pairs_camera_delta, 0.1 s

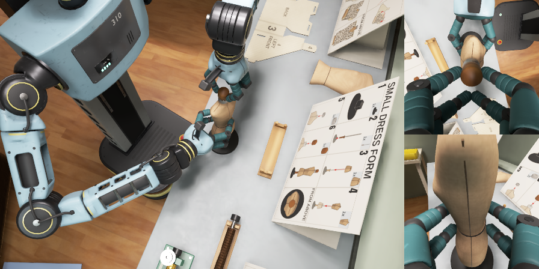R 57 -38 893, 67 -54 51, 73 61 -31, 37, tips 19 -29 131, 19 24 131, -19 28 130, -19 -28 131. L 62 -114 762, 5 39 92, -77 -57 29, 22, tips 19 19 130, 19 -19 131, -19 -7 127, -19 7 126. Base. Camera 961, -6 -39 -92

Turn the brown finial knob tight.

R: position x=+0 y=+1 z=+0 rotation rx=+0.1 ry=-0.1 rz=+0.0 grip=-15 thumb thumb_x=+0 thumb_y=+11 thumb_z=-2 index index_x=-1 index_y=-16 index_z=-5 middle middle_x=-1 middle_y=-16 middle_z=-5 ring ring_x=-1 ring_y=+17 ring_z=-5 | L: position x=+6 y=+6 z=-2 rotation rx=+1.5 ry=+10.5 rz=+23.7 grip=-15 thumb thumb_x=-1 thumb_y=-10 thumb_z=-3 index index_x=+0 index_y=+17 index_z=-6 middle middle_x=+0 middle_y=+3 middle_z=-2 ring ring_x=+0 ring_y=-3 ring_z=-2 | base forward=+0 left=+0 turn_left=+0.0
